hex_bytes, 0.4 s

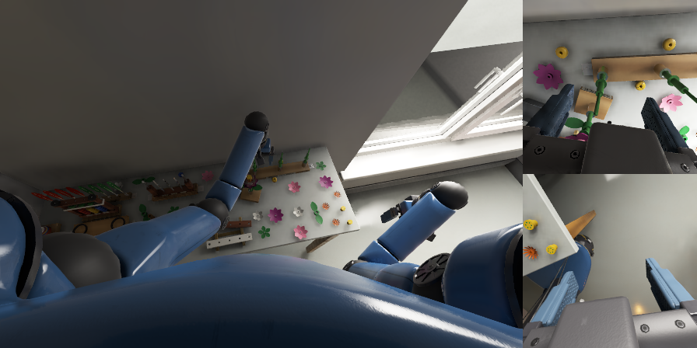R 493 732 209, 0 100 0, 100 0 -5, 94. L -15 732 458, 0 100 0, 100 0 -5, 94. Base. Head 3 62. Camera 869, 0 88 47, 100 0 0

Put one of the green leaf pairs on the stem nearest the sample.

8008008008008008000008257A66E98017FE7AB6CF800800800800800
